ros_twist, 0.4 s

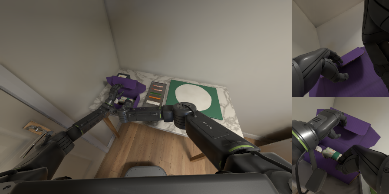R 533 137 65, 29 29 -91, 93 -30 21, 0, tips 12 33 104, 17 44 105, 3 43 106, -11 44 102, -23 43 92. L 635 155 144, 80 -55 -23, -23 7 -97, 34, tips 13 -16 104, 17 -62 105, 3 -62 105, -11 -63 102, -24 -65 92. Base. Head -2 50. Camera 130 -1 656, 64 -2 -77, -3 -100 0

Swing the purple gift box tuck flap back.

right_twist: {linear: {x: 0.000, y: 0.000, z: 0.000}, angular: {x: 0.00, y: 0.00, z: 0.00}}
right_gripper: {position: 0.000}
right_thumb: {thumb_x: 0.000, thumb_y: 0.000, thumb_z: 0.000}
right_index: {index_x: 0.000, index_y: 0.000, index_z: 0.000}
right_middle: {middle_x: 0.000, middle_y: 0.000, middle_z: 0.000}
right_ring: {ring_x: 0.000, ring_y: 0.000, ring_z: 0.000}
right_little: {little_x: 0.000, little_y: 0.000, little_z: 0.000}
left_twist: {linear: {x: -0.005, y: 0.002, z: 0.005}, angular: {x: 0.02, y: 0.01, z: 0.00}}
left_gripper: {position: 0.032}
left_thumb: {thumb_x: 0.000, thumb_y: 0.000, thumb_z: 0.000}
left_index: {index_x: 0.000, index_y: 0.000, index_z: 0.000}
left_middle: {middle_x: 0.001, middle_y: 0.003, middle_z: -0.002}
left_ring: {ring_x: 0.000, ring_y: 0.000, ring_z: 0.000}
left_little: {little_x: 0.000, little_y: 0.000, little_z: 0.000}
cmd_vel: {linear: {x: 0.000, y: 0.000}, angular: {z: 0.000}}
head: {pan: 0.00, tilt: 0.00}
